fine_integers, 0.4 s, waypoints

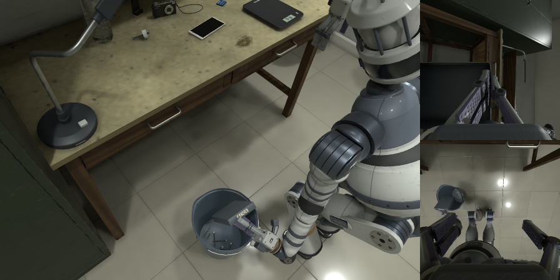R 336 -90 903, 0 0 -100, 0 -100 0, 120. L 184 366 418, 80 37 47, -52 3 85, 2. Camera -13 736 1443, 43 -41 -81, -65 -76 4
33606,-8968,90312,-31378,-13,-43,11997,18449,36553,41791,5261,10966,15607,199

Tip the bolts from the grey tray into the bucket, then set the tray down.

33614,-8972,90301,-31383,-11,-52,12000,17893,36495,41908,4947,10807,15578,27
